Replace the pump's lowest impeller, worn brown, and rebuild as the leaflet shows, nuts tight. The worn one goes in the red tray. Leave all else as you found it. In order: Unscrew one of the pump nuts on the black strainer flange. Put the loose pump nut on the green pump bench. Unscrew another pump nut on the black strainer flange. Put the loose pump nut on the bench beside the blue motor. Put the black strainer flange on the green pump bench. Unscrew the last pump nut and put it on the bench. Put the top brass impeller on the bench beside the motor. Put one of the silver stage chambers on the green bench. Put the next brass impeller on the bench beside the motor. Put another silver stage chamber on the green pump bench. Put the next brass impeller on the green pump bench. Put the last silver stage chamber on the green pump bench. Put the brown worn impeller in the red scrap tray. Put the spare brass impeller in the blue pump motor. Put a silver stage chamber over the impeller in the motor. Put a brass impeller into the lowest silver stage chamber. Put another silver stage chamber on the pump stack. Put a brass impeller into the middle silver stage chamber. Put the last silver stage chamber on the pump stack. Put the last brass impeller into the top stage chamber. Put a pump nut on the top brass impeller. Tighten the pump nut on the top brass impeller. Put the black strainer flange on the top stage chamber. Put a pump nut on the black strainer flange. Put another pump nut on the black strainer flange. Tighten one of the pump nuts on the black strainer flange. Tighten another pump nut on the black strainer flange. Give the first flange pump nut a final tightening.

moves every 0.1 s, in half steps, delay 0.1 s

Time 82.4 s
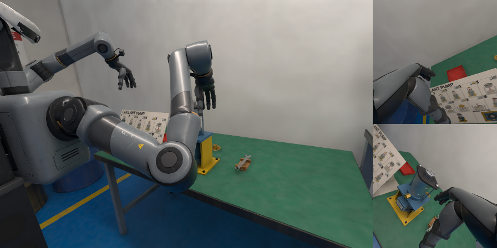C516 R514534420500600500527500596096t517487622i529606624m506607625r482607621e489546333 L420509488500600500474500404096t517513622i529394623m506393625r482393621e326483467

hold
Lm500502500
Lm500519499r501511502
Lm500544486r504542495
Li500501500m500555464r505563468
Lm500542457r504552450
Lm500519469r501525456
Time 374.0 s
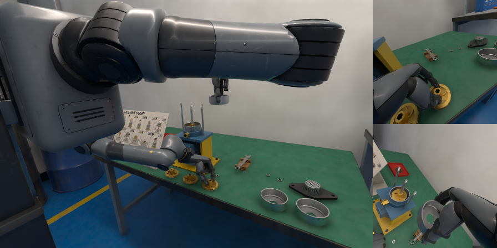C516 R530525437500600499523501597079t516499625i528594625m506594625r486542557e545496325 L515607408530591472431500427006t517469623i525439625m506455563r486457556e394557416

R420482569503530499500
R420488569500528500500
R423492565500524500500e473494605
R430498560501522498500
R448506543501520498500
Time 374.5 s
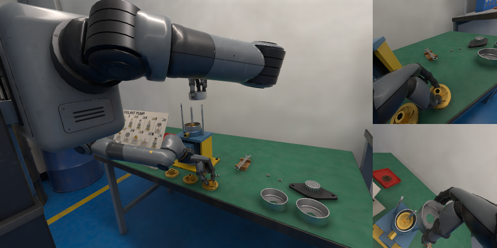C516 R509522455500600500548500588079t516499625i528594625m506594625r486542557e540498354 L515607408530591472431500427006t517469623i525440625m506455563r486457556e394557416

R467512527500516500500
R485508512502510501500
hold
hold
hold
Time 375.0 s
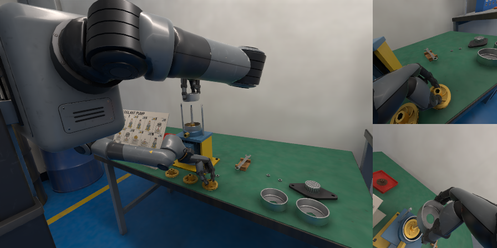C516 R503524461500600500557500582079t516499625i528594625m506594625r486542557e535499365 L515607408529591472431500427006t517469623i525439625m506455563r486457556e394557416

hold
hold
hold
R497520501
R496546502
R496566502
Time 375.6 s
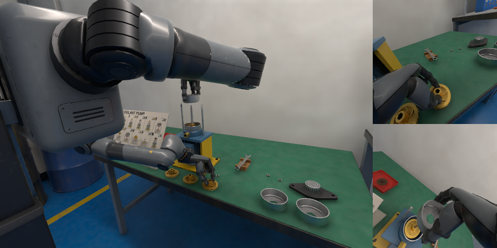C516 R502528461500600500557500582079t516499625i528594625m506594625r486542557e535500364 L515607408530591472431500428006t517469623i525439625m506455563r486457556e394557416

R500572500
R501576498
R500574500e496526491
R500564500e495522492
R500550500e497516493
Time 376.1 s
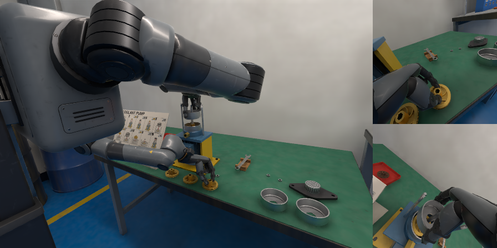C516 R502548461500600500557500582079t516499625i528594625m506594625r486542557e534508362 L515607408530591472431500428006t517469623i525439625m506455563r486457556e394557416

R499530502e497512498
R501514503
R499504502
R496502500
R495504497
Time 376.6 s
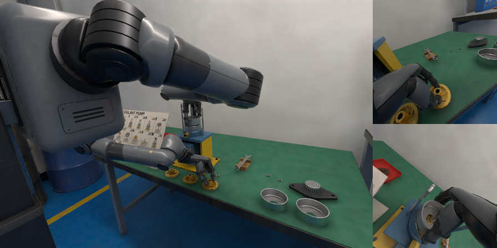C516 R502554462500600500557500582079t516498625i528594625m506594625r486542557e533511361 L515607408530591472431500428006t517469623i525439625m506455563r486457556e394557416

R496504495
R499504494
R501504494
R505502496
R506502499
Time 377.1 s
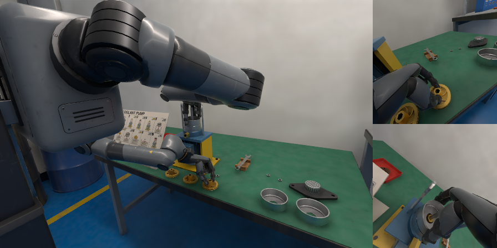C516 R502555460500600500557500582079t516499625i528594625m506594625r486542557e533512360 L515607408530591471431500428006t517469623i525439625m506455563r486457556e394557416

R505502503
R503500507
R502498508
R499498506
R497500505 Lt504488497
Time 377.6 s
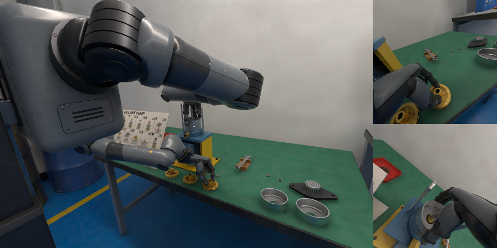C516 R502556461500600500557500582079t517497624i528593626m506593625r486542557e533512361 L515607408530591472431500427006t517469623i525439625m506455563r486457556e394557416

R496500502
R497498501
R500498500
hold
hold
